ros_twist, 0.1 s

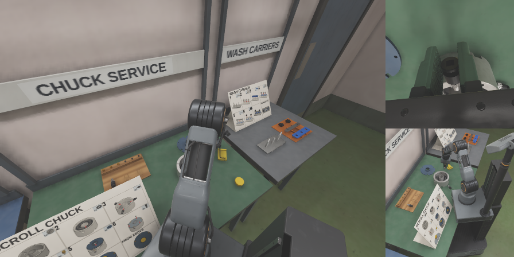R 187 -458 98, -1 0 -100, -91 41 1, 21. Base. Head -59 41. Camera -17 94 765, 39 -65 -65, -86 -51 0

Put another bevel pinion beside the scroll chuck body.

twist: {linear: {x: 0.009, y: 0.002, z: -0.100}, angular: {x: 0.00, y: 0.00, z: 0.00}}
gripper: {position: 0.000}
cmd_vel: {linear: {x: 0.000, y: 0.000}, angular: {z: 0.00}}
head: {pan: 0.00, tilt: 0.00}
